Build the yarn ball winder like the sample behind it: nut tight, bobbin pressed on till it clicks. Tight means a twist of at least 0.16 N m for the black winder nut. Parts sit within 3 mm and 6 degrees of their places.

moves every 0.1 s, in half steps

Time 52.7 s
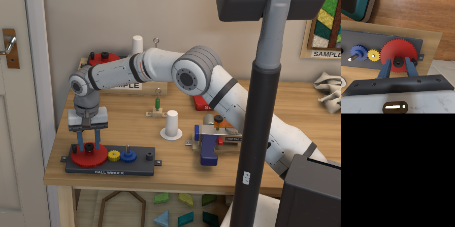C535 R449764583500600500404500471036e520669537

R500500500500396500500
R500500500500434500500
hold
hold
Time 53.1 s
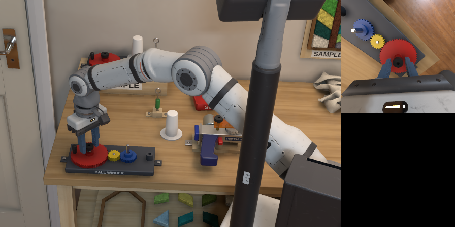C535 R449764583500600501430501428036e520669537

R500500500498500500464
hold
hold
hold
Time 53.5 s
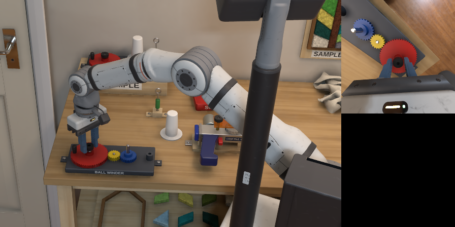C535 R449764583500600500431500428027e520669537

hold
hold
R500498500502508500500
R500498500502548500500
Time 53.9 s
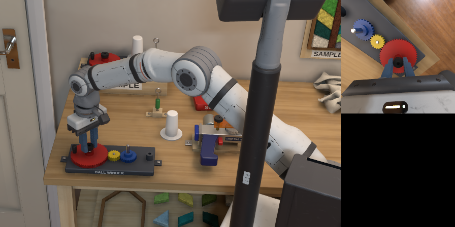C535 R449764583500600500430500429025e520669537

R500498500500588500500
R500498500500608500500
R500498500502612498500
R502498500502612498500
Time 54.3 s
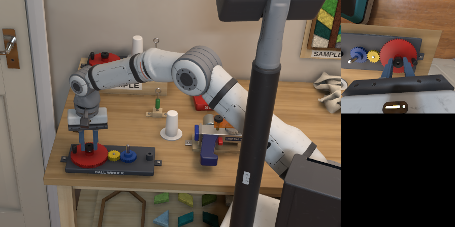C535 R449764583500600500400500496025e520669537

R502498500502612498500
R502498500500612498500
R502498500500612498500
R502498500500612498500
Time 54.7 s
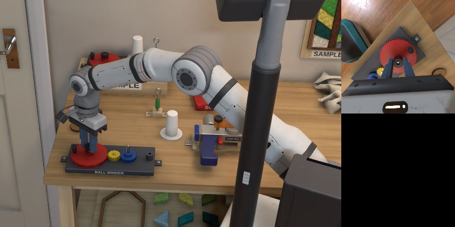C535 R449765583500600500430500571025e520669537

R502498500500612498500
R502498498500612498500
R502498498500612498500
R502498498500612500500
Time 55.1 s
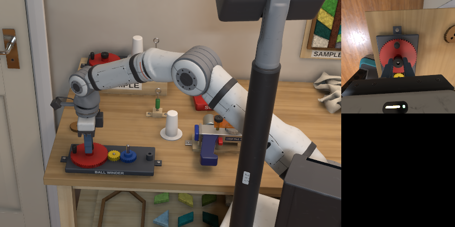C535 R449765583500600500506500600025e520669537

R502498498500612500500
R502498498500612498500
R502498498500612498500
R502498498500612500500
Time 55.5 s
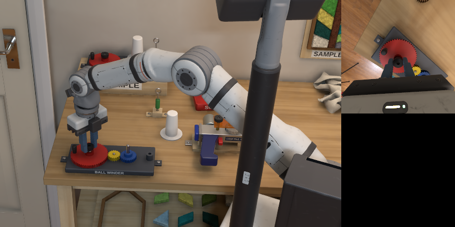C535 R449765583500600500578500562025e520669537

R502498498500612500500
R502498498500612498500
R502498498500612498500
R502500498500612498500
